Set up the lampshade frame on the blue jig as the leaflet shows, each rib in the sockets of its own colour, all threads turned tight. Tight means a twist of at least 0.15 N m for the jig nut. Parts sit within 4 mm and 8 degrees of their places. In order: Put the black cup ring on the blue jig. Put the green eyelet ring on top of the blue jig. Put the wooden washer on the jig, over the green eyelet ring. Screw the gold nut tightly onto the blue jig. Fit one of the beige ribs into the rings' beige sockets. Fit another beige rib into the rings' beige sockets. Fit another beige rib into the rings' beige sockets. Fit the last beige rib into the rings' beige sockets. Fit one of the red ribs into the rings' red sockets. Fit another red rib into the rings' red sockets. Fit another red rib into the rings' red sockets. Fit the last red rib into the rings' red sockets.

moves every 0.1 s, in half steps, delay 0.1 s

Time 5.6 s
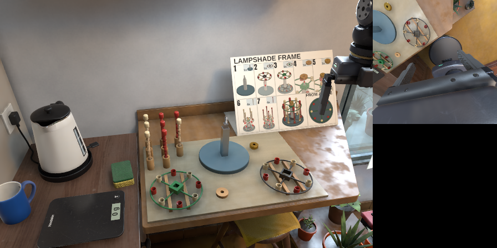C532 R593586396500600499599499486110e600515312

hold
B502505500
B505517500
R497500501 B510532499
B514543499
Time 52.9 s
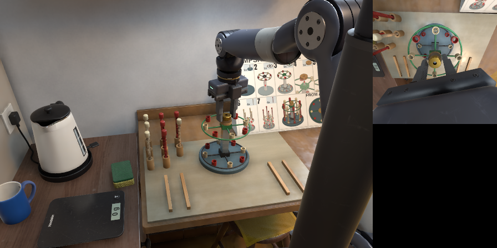C532 R528615441500600500584500555038e559528367

R502498499502394501500
R501498498502392501500
R501498498500392500500
R502498499501392498500
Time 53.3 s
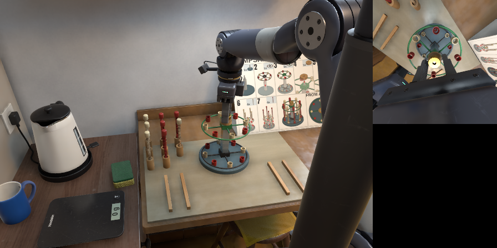C532 R528615441500600500517500599038e559528367

R502500499502392499500
R501498498502394501500
R501498498500392500500
R502498499500390500500
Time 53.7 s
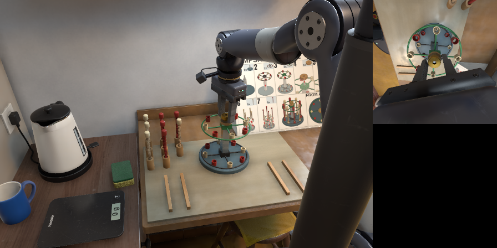C532 R528615441500600500441500581038e559528367

R502500499500394500500
R502498499502394499500
R502498499502406499462
R501498496500484500500
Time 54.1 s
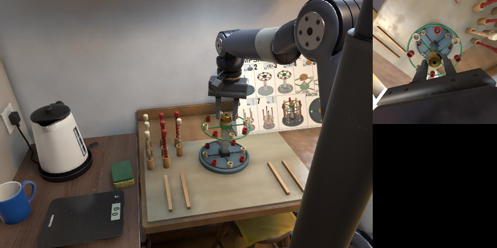C532 R528615441500600500401500512038e559528367

R501500496499566502500
R502498499499604502500
R502498499499610502500
R501498498499610502500
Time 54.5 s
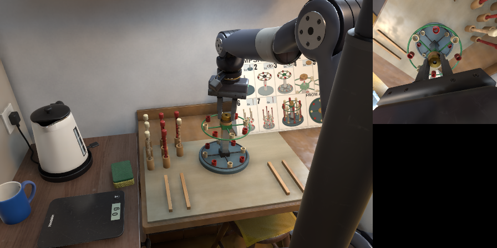C532 R528615441500600500404500528029e559528367

R501498498499610502500
R501498498500612500500
R501498498500610500500
R500498500499610502500
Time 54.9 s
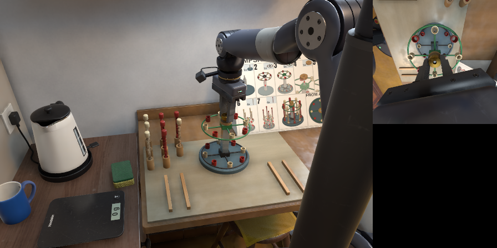C532 R528615441500600500465500594029e559528366

R500498500499612502500
R500498500499612502500
R500498500499610502500
R500498500499612502500
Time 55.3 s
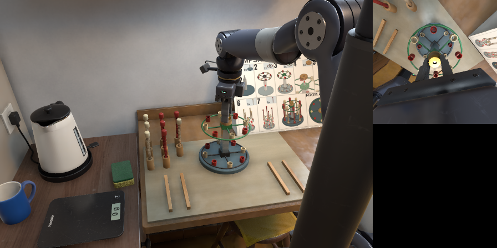C532 R528615441500600500546500589029e559528367

R500498500499610502500
R502498501499610502500
R502498501499612502500
R502498501501612502500
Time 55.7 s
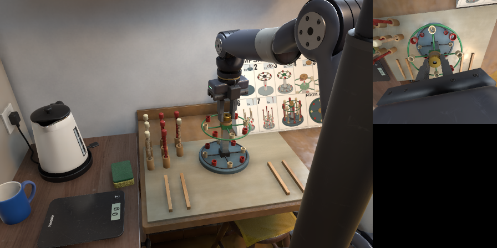C532 R528615441501600500597500526029e559528367

R502498501501612502500
R502498501499610502500
R502498501499612502500
R502498501500610500500
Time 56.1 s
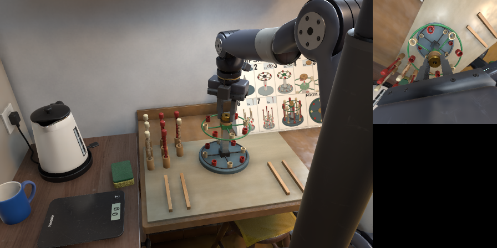C532 R528615441500600499584500445029e559528367

R504498501500612500500
R504498501500610500500
R504498501500612500500
R504496501500610500500
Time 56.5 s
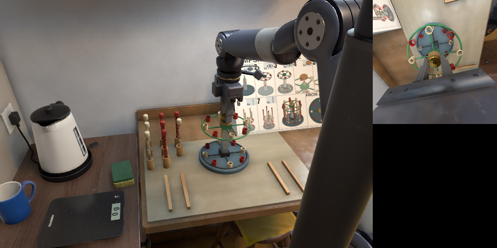C532 R528615441500600499516499401029e559528367

R504496499500610500500
R502496499500610500500
R502496499500604500500
R502496499500566500500
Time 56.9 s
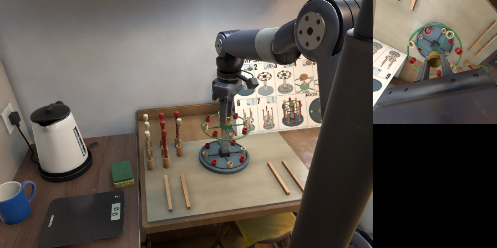C532 R528615441500600500438500421029e559528367

R502496499500522500500
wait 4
R504494499
hold
hold
R504496499500484500510
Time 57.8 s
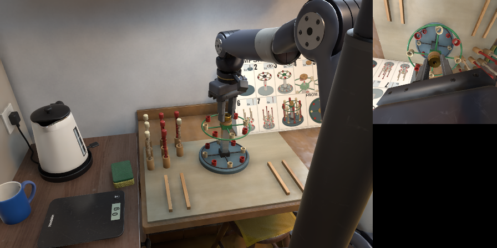C532 R528615441500600500418500442029e559528367

R502496499500464500500
R502496499500434500500
R501500498502406501500
R502500499502394501500
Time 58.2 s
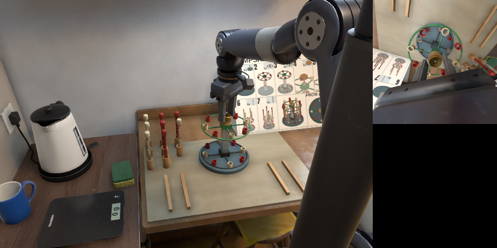C532 R528615441500600500431500428039e559528367

R503498497500392500500
R503498497500392500500
R501500498500394500500
R501500498501392498500
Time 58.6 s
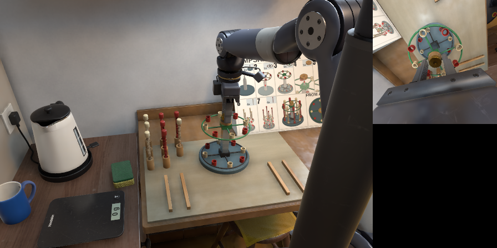C532 R528615441500600500512500401039e559528367

R502498499501392498500
R502498499502390501500
R502498499502392501500
R502498499500392500500
